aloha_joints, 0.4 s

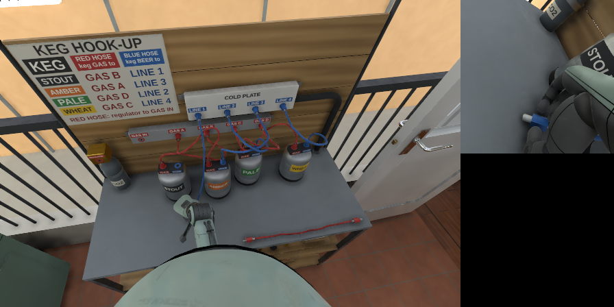R joints -11 -4 93 16 -54 -42, 524 141 6, 11 -11 -99, 71 70 0, 14, tips 22 33 129, 23 80 131, 8 52 90, -13 48 80. Torso joints 692. Base. Camera 106 -7 946, 63 -5 -78, -9 -100 0
[-0.192, -0.068, 1.628, 0.282, -0.951, -0.730, 0.12, 0.022, 0.033, 0.129, 0.023, 0.080, 0.131, 0.008, 0.052, 0.090, -0.013, 0.048, 0.080, 0.692, 0.000, 0.000, 0.000]

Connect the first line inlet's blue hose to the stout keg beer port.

[-0.192, -0.068, 1.619, 0.284, -0.943, -0.732, 0.06, 0.022, 0.038, 0.129, 0.023, 0.075, 0.131, 0.008, 0.052, 0.090, -0.013, 0.048, 0.080, 0.692, 0.000, 0.000, 0.000]
